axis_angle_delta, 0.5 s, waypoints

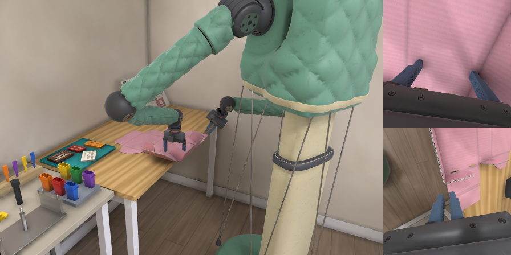R 473 42 97, 42 25 -87, 75 44 49, 13. L 485 261 15, 0 0 -100, -85 -53 0, 100. Base. Camera -789 1015 798, 76 -52 -39, -55 -84 3

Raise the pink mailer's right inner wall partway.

right position: 5.3 -5.9 -6.8; rotation: 0.49 -0.87 0.00 13.0; gripper: 0.0
left position: -0.1 0.1 -0.5; rotation: -0.83 0.13 -0.54 0.2; gripper: 10.0
base: 0.0 0.0 0.0
